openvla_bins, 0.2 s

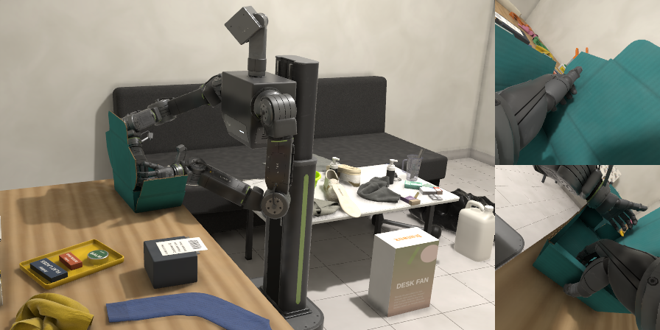R -374 53 2033, -4 95 31, 47 29 -83, 43, tips 12 12 104, 18 67 105, 3 67 105, -11 65 102, -23 67 92. L -353 26 1835, -100 -2 -1, -1 -25 97, 0, tips 54 -81 67, 20 -68 89, 4 -71 93, -11 -66 89, -27 -57 76. Base. Camera 1499, 3 -95 -31

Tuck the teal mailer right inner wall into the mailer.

126 127 131 129 128 127 98 128 129 128 128 127 128 128 126 128 128 128 128 128 127 128 128 128 128 128 128 128 0 128 128 128 128 128 128 128 128 128 128 128 128 128 128 128 128 128 128
